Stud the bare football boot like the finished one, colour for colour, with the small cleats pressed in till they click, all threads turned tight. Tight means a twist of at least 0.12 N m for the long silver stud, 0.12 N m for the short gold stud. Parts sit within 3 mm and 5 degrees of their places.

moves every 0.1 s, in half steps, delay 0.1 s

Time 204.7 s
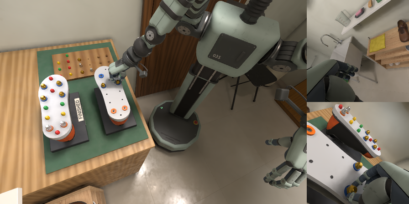C557 R478633358499600501400499496002t509529604i513550605m506537558r492534552e539525369 L586585269501600500537500593081t513510603i518411604m503411605r489410602e653525327

R502498504498546500500t511529485m500500497r500500498
R502498504500536500500
R502498504500522500500m500500498r500500498
R502498502500514500500m500500498r500500498
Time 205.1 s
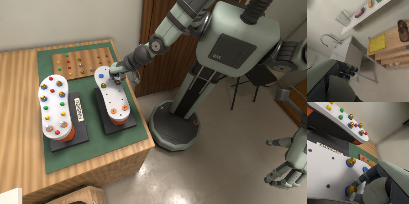C557 R478633358499600500403499525002t508529604i514550605m506537555r492534550e541527365 L586585269501600500537500593081t513510603i518411604m503411605r489410602e653525328

R502498502500512500500
R502498502500512500500
R502498504500512500500t512530485m500501499r500501499
R502498504500512500500
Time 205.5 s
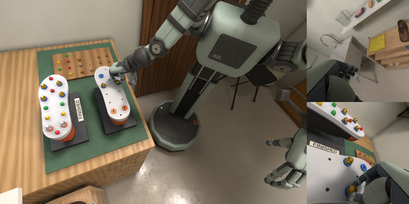C557 R478633358499600500406499535002t509529604i514550605m506537554r492534548e542528364 L586585269501600500537500593081t513510603i518411604m503411605r489410602e653525327

R502498502500512500500
R502498502500512500500
R502498502500512500500t512530485i505472485r499501499
R502498502500512498500
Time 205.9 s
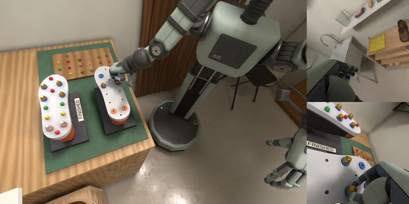C557 R478633358499600500410499544003t509529604i514550605m506538553r492535547e542529364 L586585269501600500537500593081t513510603i518411604m503411605r489410602e653525327

R502498502500512498500
R502498502500512500500
R502498502500512500500t513530484i505472485r500501500
R502498502500512500500
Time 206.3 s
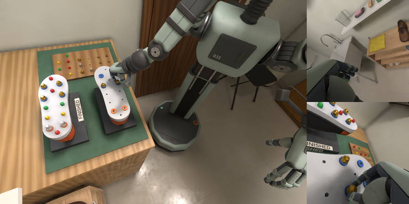C557 R478633358499600501414499550003t509529604i514550605m506538553r491536547e541529363 L586585269501600500537500593081t513510603i518411604m503411605r489410602e653525327

R502498502500512500500
R502498502500512500500
R502498502500512500500
R502498502498514500500
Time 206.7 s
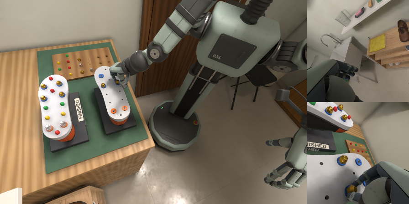C557 R478633358499600501418499558003t510529604i514550605m506538553r491537547e540530363 L586585269501600500537500593081t513510603i518411604m503411605r489410602e653525327

R502498502498514500500t514530484
R502498502500512500500
R502498502500512500500
R502498502500510500500
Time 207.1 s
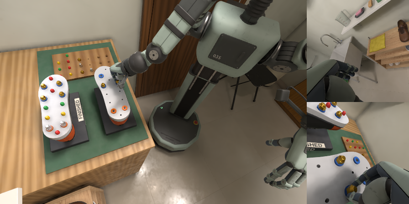C557 R478633358499600500424499565003t510529604i514550605m506538553r491537547e539530362 L586585269501600500537500593081t513510603i518411604m503411605r489410602e653525327

hold
hold
hold
Rt515531483
R502498500
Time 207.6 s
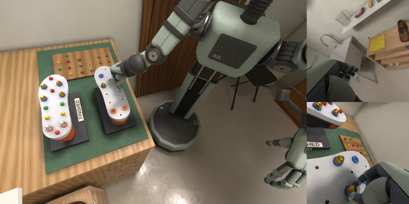C557 R478633358499600500426499567003t510529604i514550605m506538553r491537547e539530362 L586585269501600500537500593081t513510603i518411604m503411605r489410602e653525327

hold
hold
R502498498500506500500
R500498498500510500500
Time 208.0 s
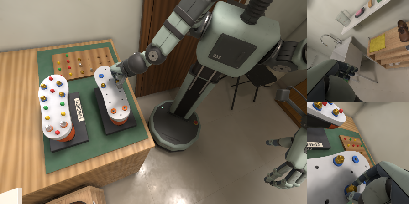C557 R478633358499600501426499567003t511529604i514551605m506538553r491537547e539531362 L586585269501600500537500593081t513510603i518411604m503411605r489410602e653525327

R500498500498510500500
R502498500498512500500
R502498498500512500500
R500498498500512500500
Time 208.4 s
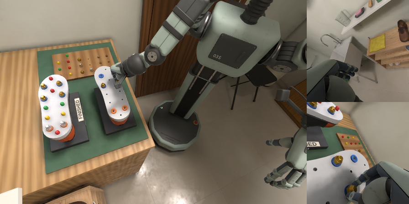C557 R478633358499600500432499573003t511529604i514551605m506538553r491537547e538531362 L586585269501600500537500593081t513510603i518411604m503411605r489410602e653525327

R502498500500512500500
R502498500498512500500
R500498498498512500500t516531483i506472486
R500496500500512500500
